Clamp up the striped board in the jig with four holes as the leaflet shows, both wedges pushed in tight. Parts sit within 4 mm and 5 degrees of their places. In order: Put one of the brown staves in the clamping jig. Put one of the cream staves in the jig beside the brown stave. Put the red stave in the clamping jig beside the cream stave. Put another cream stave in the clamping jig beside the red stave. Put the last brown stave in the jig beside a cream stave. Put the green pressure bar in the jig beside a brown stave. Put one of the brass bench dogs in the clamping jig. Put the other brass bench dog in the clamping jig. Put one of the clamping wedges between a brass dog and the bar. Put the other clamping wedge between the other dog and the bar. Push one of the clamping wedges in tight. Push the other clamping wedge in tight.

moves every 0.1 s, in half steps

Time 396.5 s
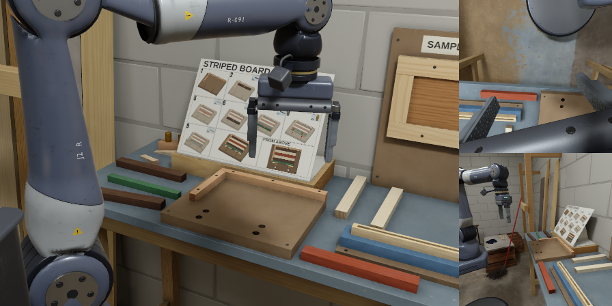C522 R521575428500600500401500510110e446511389

hold
B503502498
B510506492
B521511483
B531517475
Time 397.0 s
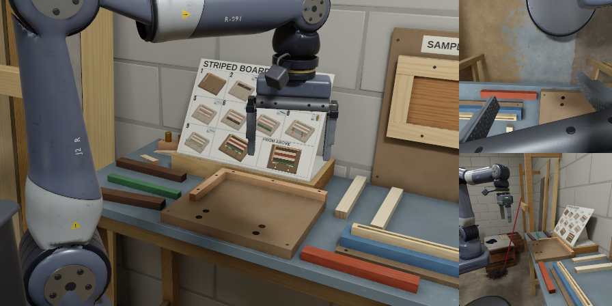C522 R521575430500600500401500513110e445511394

B540522469
B548526463
B553528458
B556529455
B558530454
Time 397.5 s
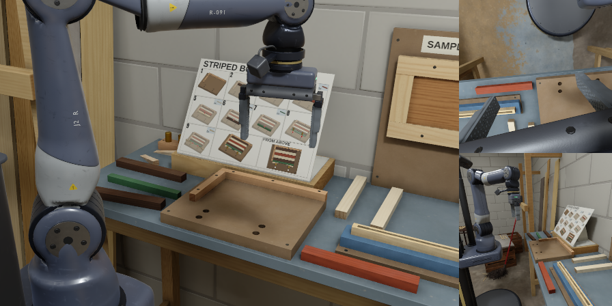C522 R518575446500600500404500527110e438511421

B557530455
B555529456
B549526461
B543523466
B535519472
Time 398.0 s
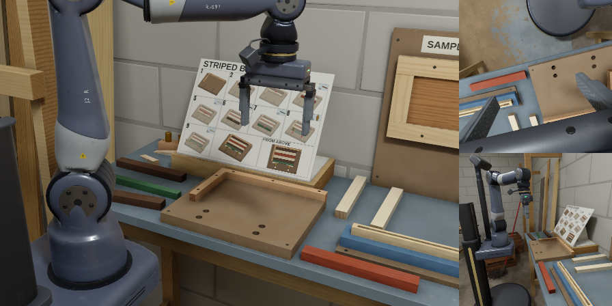C522 R518575464500600500409500542110e435511450

B527515478
B516509487
hold
hold
hold
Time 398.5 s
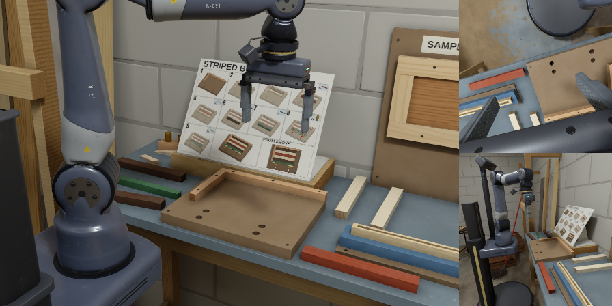C522 R519575467500600500411500545110e435511458

hold
R496502507500502500460
R476512532500514500460
R454524563500526500460
R437534586500534500460
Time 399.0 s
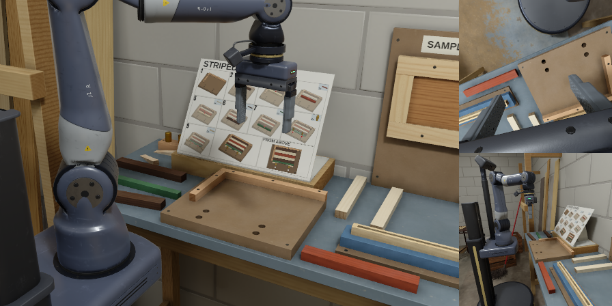C522 R512579477500600499418501557088e431510458

R431536592500538500460
R429536595500540500500
R430536596501538501500
R432538597501538501500
R432538594501540501500
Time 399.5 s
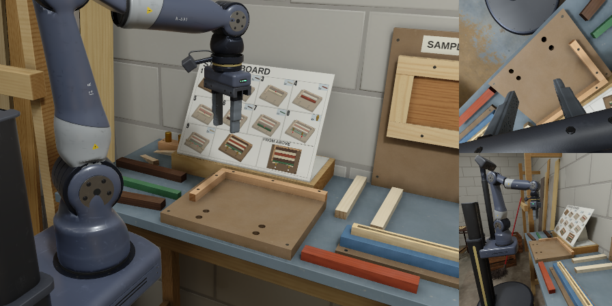C522 R493589502501600499443501582052e425511456

R429538597501540501500
R429538597501540501500
R429538597500540500500
R433536596500540500500
R430538599501540501500
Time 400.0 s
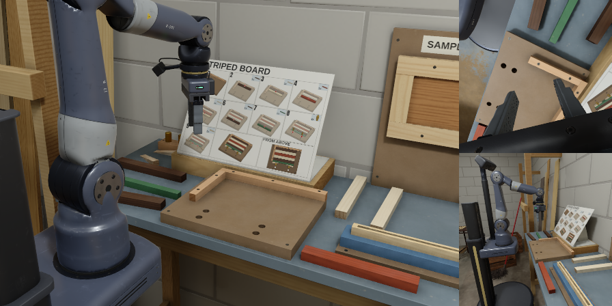C522 R476598526501600498473502596052e431511461

R432538597501540501500
R433536596501538501500
R430538599501540501500
R430538596501540501500
R432536594501538501500
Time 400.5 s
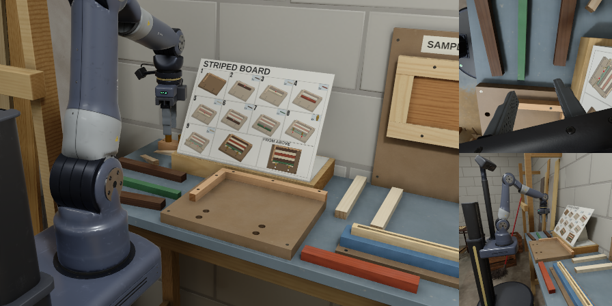C522 R455610554500600499513501599052e435513479

R432536597503538500500
R432538597503540500500
R437534588501536501500
R445530577501532501500
R469518547500520500500
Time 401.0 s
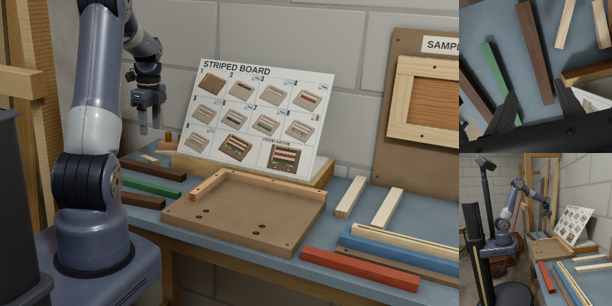C522 R438619577500600499544501590052e433521501

R491506516
hold
hold
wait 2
R503496497
R503496494
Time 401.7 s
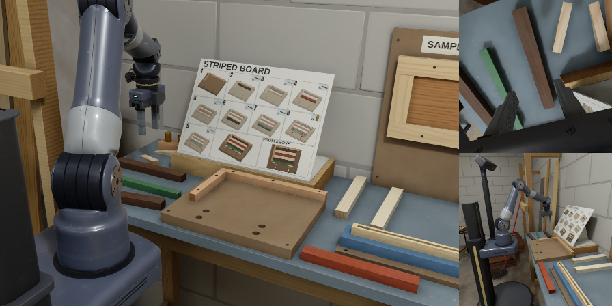C522 R438619578500600499545501589052e432522503

hold
hold
hold
R500536500501500501494
R500572503503500500500
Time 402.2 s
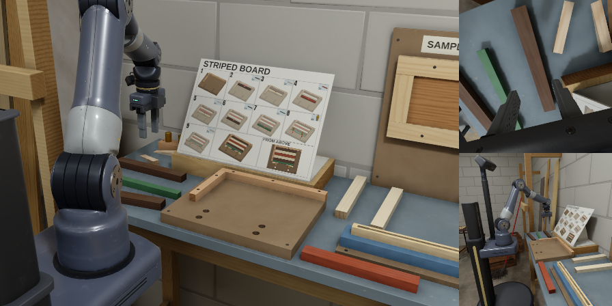C522 R438624578499600500545501589046e433523503

R500586503
R499584501
R499576501503500500500
R500568500
R500556500
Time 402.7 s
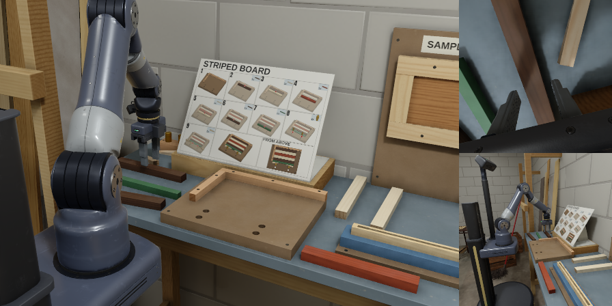C522 R437645579500600501545499589046e433530514

R500546500
R500524497
R501524496500500500460
R501524496501500499460
R503524500504500498460
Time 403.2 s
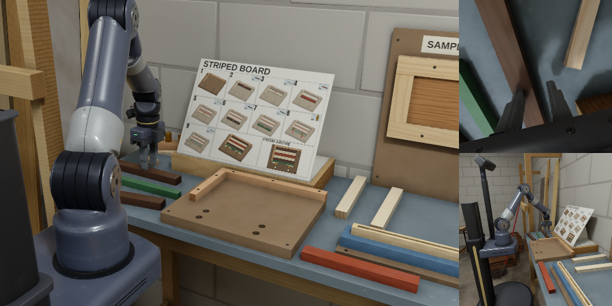C522 R436647578499600499545501589033e433532516

hold
hold
hold
R503524500
hold
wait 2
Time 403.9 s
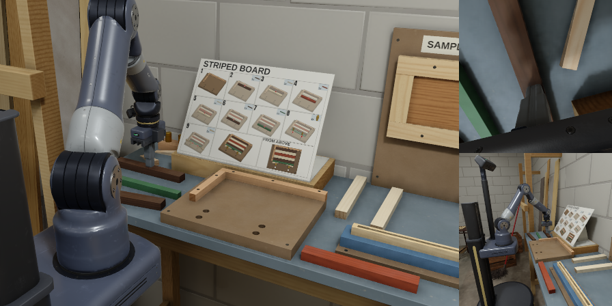C522 R437647579500600501545499589000e433531516

R501496499
R501466499500500500540
R501424499501500501540
R501396496501500501540
R501384496500500500540
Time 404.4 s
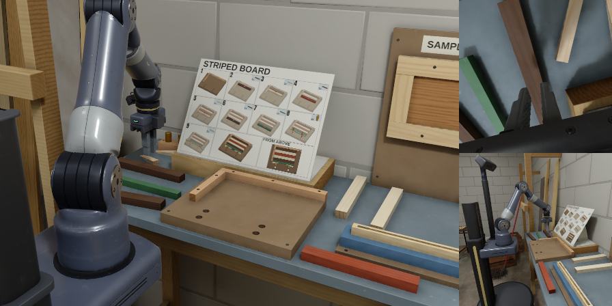C522 R437634579500600501545499589021e433526509

R503390497
R501430499
hold
R500498497
hold
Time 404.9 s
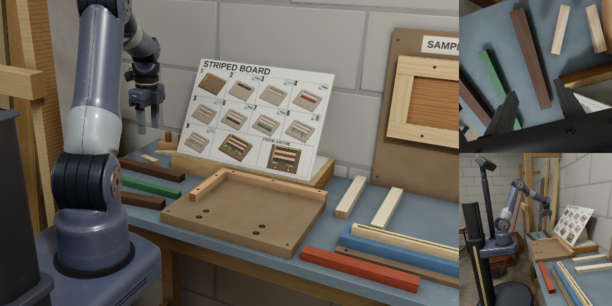C522 R437618579500600501545499589052e432522502

R500506497500500500494
R499546499
R499586499500502500500
R496606499
R496602499
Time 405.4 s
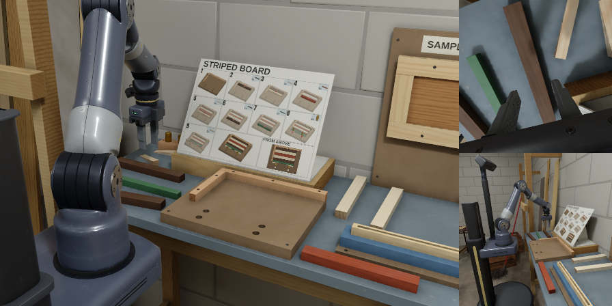C522 R437634579500600500546500589046e432526509

R499590499
R500570497
R500544497
R500518497
R500502500
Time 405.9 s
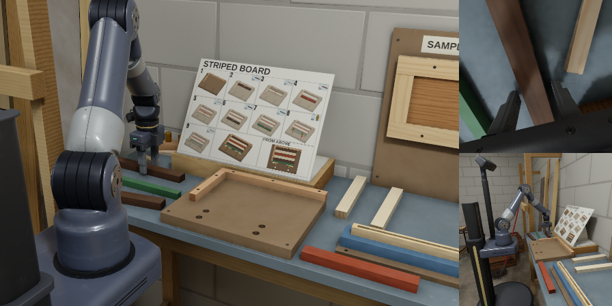C522 R436650579500600501546499589046e433532517

hold
hold
R500500497500502500460
R501500496500502500460
R503498497500500500460
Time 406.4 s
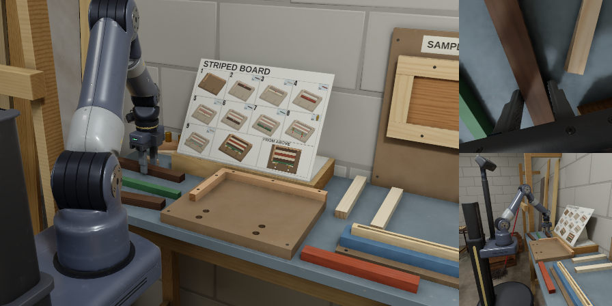C522 R436650578500600501547499588032e433533517

R501498499501500501464
hold
R500498497500500500500
hold
hold
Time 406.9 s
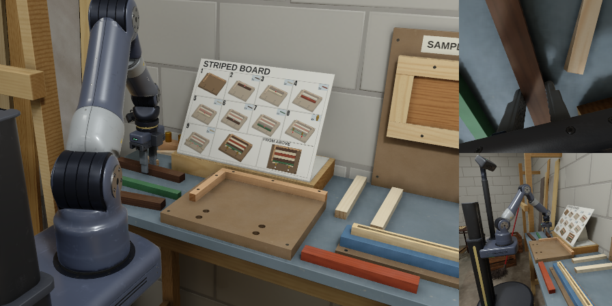C522 R436650579500600501547499588029e433533517

R501476499
R505454497
R519434488
R538428475
R569448459
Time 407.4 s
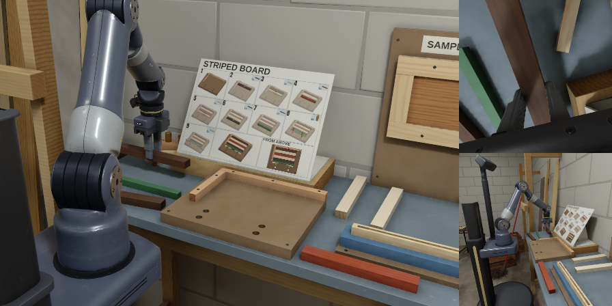C522 R440638576500600501547499588029e434527509

R596474447
R610488440500498500500
R611492439
R610494437
R610496437
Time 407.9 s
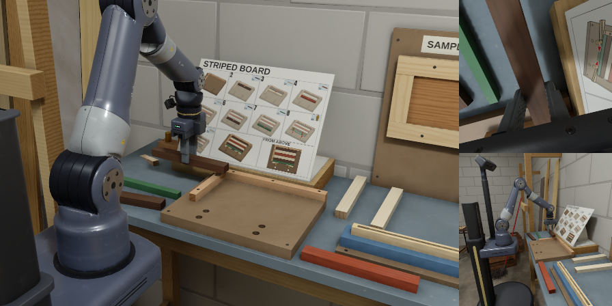C522 R471634560499600501546499589029e445522499

R609496439
R609498439
R611498439
R607498440
R607498440500498500500
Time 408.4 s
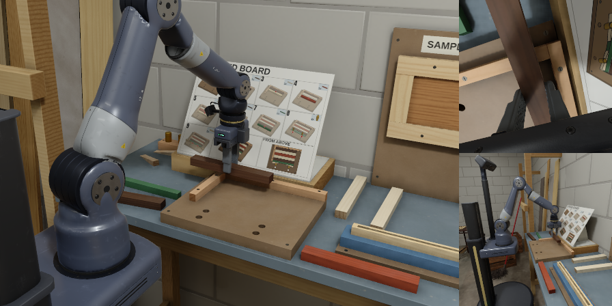C522 R501633544499600501546499589029e457522492

R606498442
R591498450
R566498462500500497500
R534498480
hold
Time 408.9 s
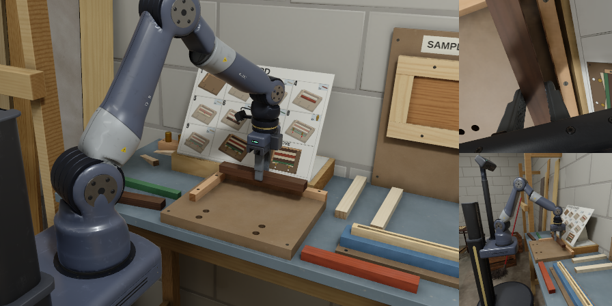C522 R519633534500600501545499589029e466525489

R500498500
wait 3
R497500500
hold
hold
R499498499
hold
hold
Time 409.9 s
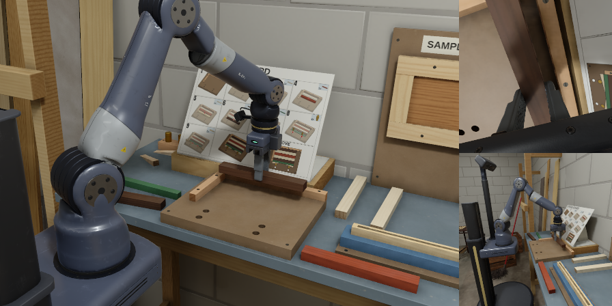C522 R518633534500600501545499589029e466525489

R500524500
R499546501
R495544503
R489526503500500500500
R489514503
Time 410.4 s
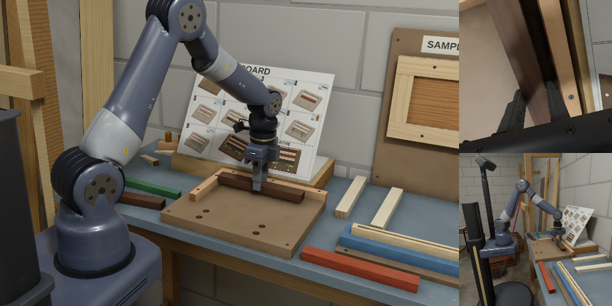C522 R518642535500600501545499589029e469528492

R493508502499500501514
hold
hold
R499498499
R499498499501500499500
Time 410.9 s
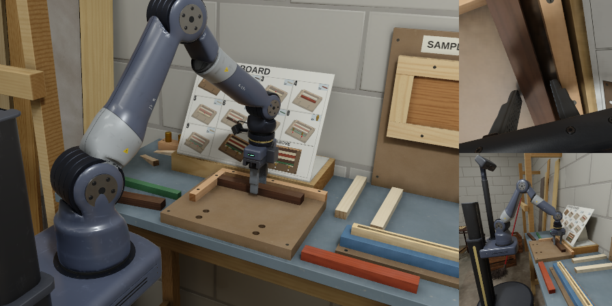C522 R517643536499600500545500589043e470528493

R499494499511500494500
R500492497519500490500
R498490496523500489500
R500490497525500487500
R499488499525500487500
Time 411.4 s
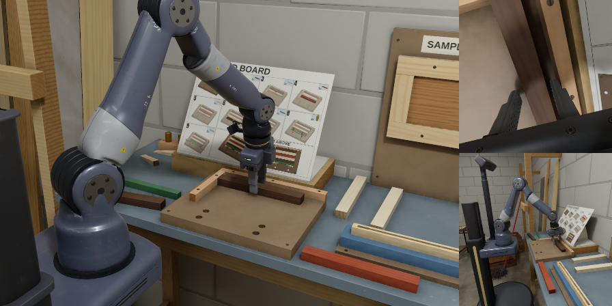C522 R516641535508598517544482588043e466524487

R500490500521500489500
R505492510512500492500
R510496522
R512500529
R513500528
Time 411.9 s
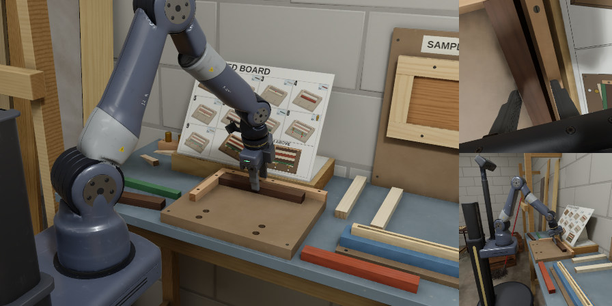C522 R518640539513596527543470585043e465523486

R505500518
R499500510
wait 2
R499498504
hold
R499498501
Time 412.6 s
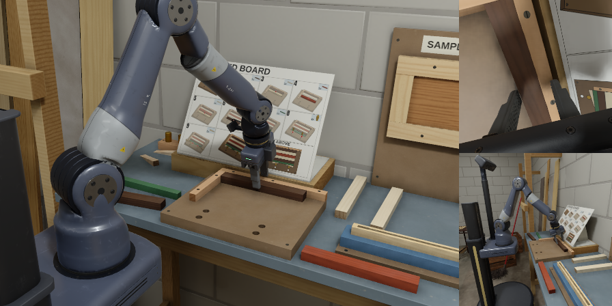C522 R519640542513596526543471586044e465524488

R497498497
R497490492503502500500
R503460484503508503500
R516432482502516504509
R540440485503532508500
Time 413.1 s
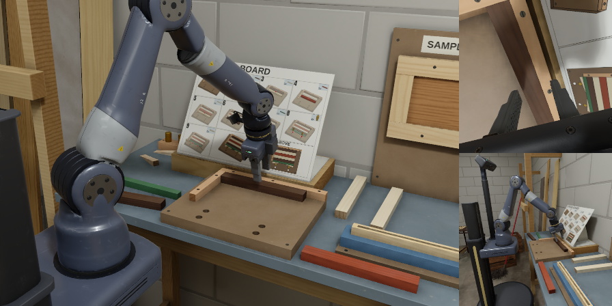C522 R519634540513595527547470583043e462521483

R562468488505546512500
R574484489505552515500
R574486489506554514500
R574488489506556514500
R573486487506556514500
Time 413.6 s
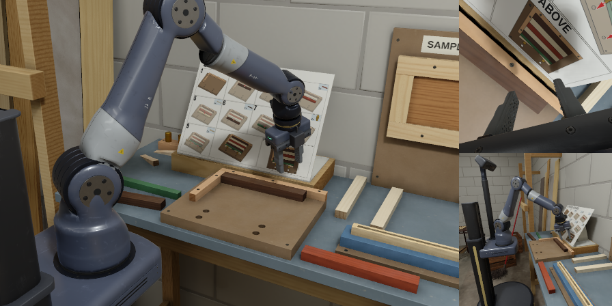C522 R539626537513596525584476548052e470525483

R572486489506554514500
R574486489506554514500
R574486489506556514500
R573486490506554514500
R574486489506554514500
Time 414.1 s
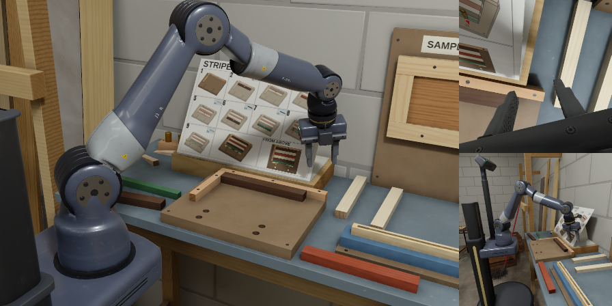C522 R559622534512596524599488499052e482533484

R572486489506554514500
R572484489506556514500
R566486489506552514500
R542492492503532508500
hold
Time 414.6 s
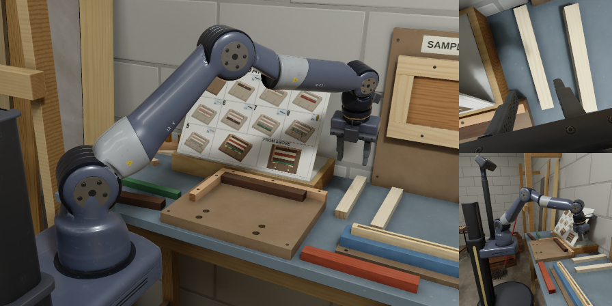C522 R576620531511597524589501455052e494544485

hold
hold
hold
hold
R508540518500500500494
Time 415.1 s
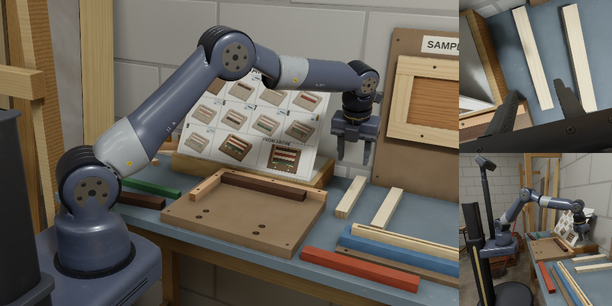C522 R576619532511597524589501455052e494544485

R518582537
R521602543
R519594539500500497500
R513582528
R507568517
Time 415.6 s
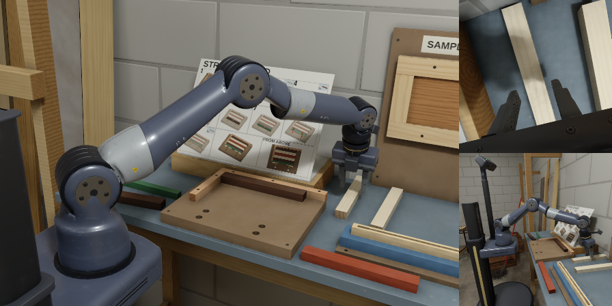C522 R581645542512597523589500455046e502560492

R503542505
R500516500
R499504499
hold
hold
R497496497500500500460
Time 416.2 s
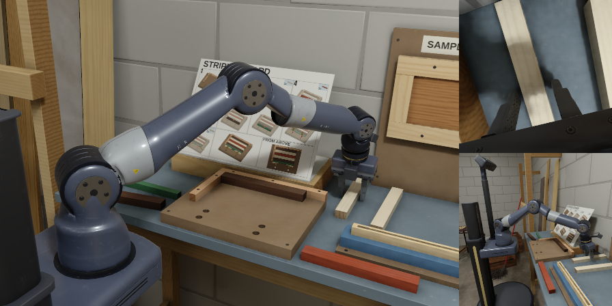C522 R582650542512596523589500455046e503564493

R497496497500500500460
R499496499500500500460
R499498499500500500463
hold
hold
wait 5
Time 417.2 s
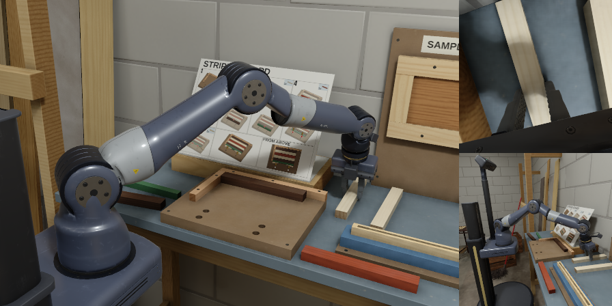C522 R582649542512597523589500455029e503563493

R499466499
R497434495500498500500
R488418468501486499500
R477428436500472500500
R467442408500460500500
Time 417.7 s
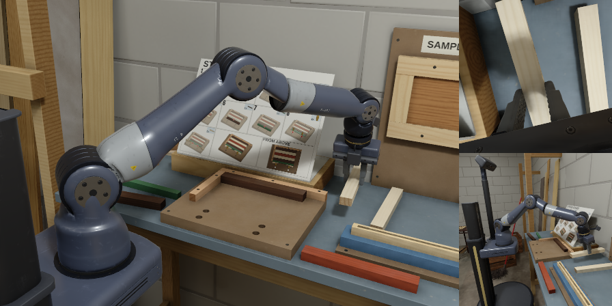C522 R580635535510596524594500465029e500553488

R463460392500452500500
R460468383501448501500
R454470389500446500500
R440476417500444500500
R425486457499444501500
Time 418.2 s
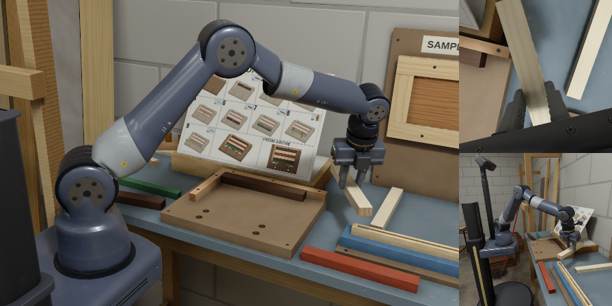C522 R568627508498596527599499512029e493539473

R405500501499442501500
R393508536500442500500
R388512553500442500500
R387512557500442500500
R386512556500442500500
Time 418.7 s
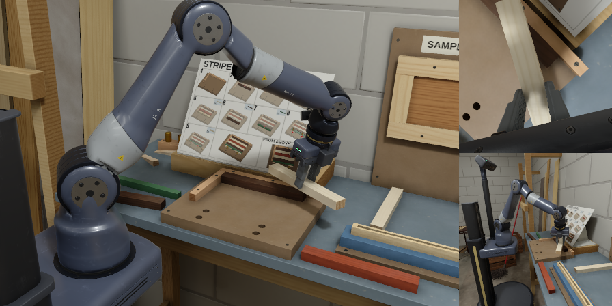C522 R540629516484597521579499562029e481530477

R387512554500444500500
R395510551501446501500
R408510543501452501500
R445504526500472500500
R482500508
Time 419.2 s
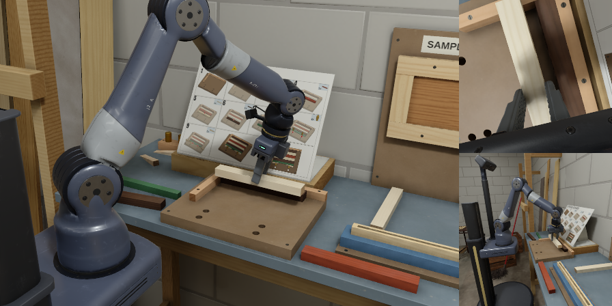C522 R515632528477597512545499589029e471525484

hold
hold
hold
hold
R500526500499500501500
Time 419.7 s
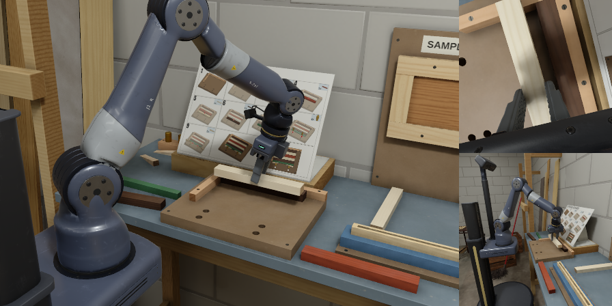C522 R516632528477597512545499589029e471525484

R500552500
R493550502
R488530505
R489514503
R493506502500500500514
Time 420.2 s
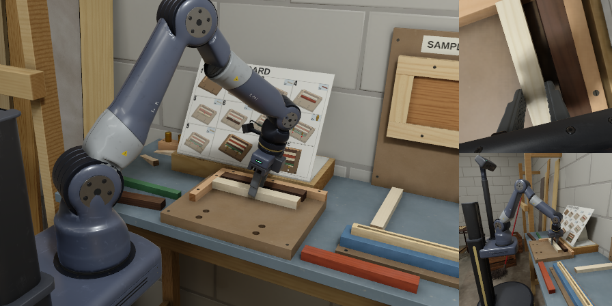C522 R514642529477596512545500589030e475529487

R494504500
hold
hold
R501498499501500499500
R500494497510500495500
R500490497519500490500
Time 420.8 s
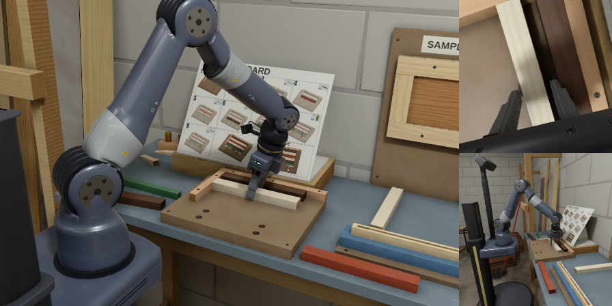C522 R514642529478596514545497589043e474528486

R499488499523500489500
R499490499523500489500
R498490496523502486500
R499490499522502487500
R503494511514500494500
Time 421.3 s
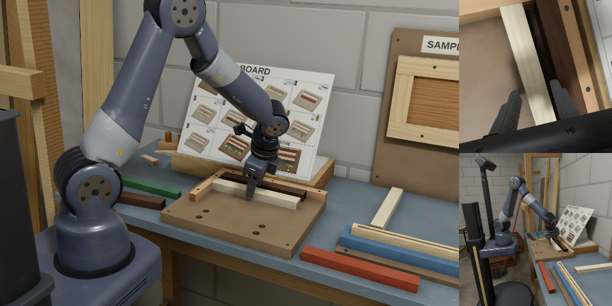C522 R513640528489593535544473586043e470523480

R510498522
R513500528
R512498529
R504498520
R498500509
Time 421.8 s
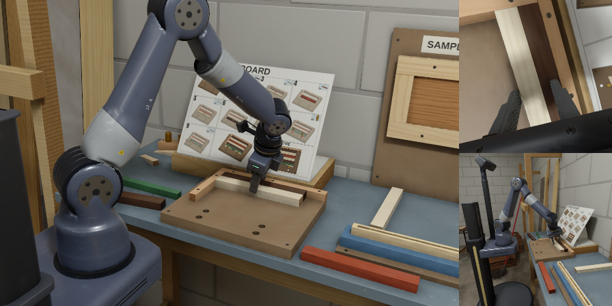C522 R516639534489592537543471585044e471525482

R497498506
hold
hold
R497498497
R495492490
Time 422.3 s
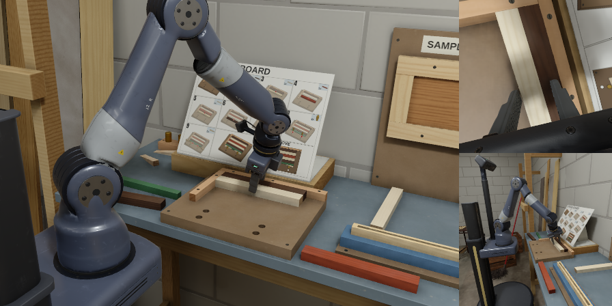C522 R515639534489592537543471586043e471525482

R495472488
R500452482500500500509
R523448453494500497500
R547456424490500496500
R561470405487502496500
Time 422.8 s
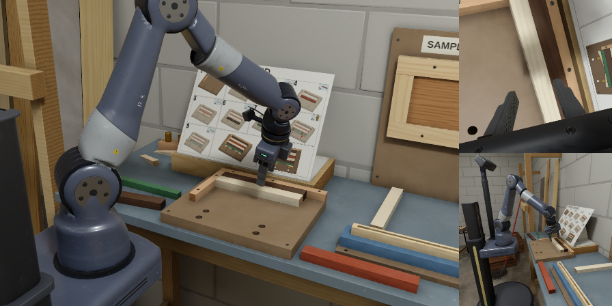C522 R522628522491594532543474587052e466521476

R568480397484502497500
R569486396484502497500
R572486393484502497500
R571486394484500497500
R571488394483500495500
